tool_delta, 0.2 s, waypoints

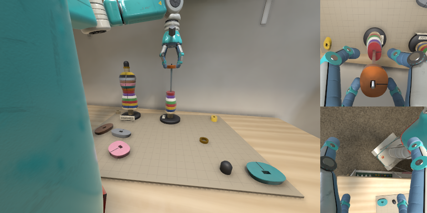R 319 -178 -143, -12 94 -33, -63 19 75, 126, tips 0 -73 123, 72 0 123, 0 72 123, -72 0 123. L 51 -24 512, 3 100 1, -77 3 -64, 62, tips 0 37 123, 37 0 123, 0 -38 123, -39 0 123. Base. Head 56 18. Camera 261, 0 31 95, 100 0 0

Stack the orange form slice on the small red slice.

R500500500r500500500 L500501519507493499485t500500500i500500500m500514497r514500497 B500500500 E499500
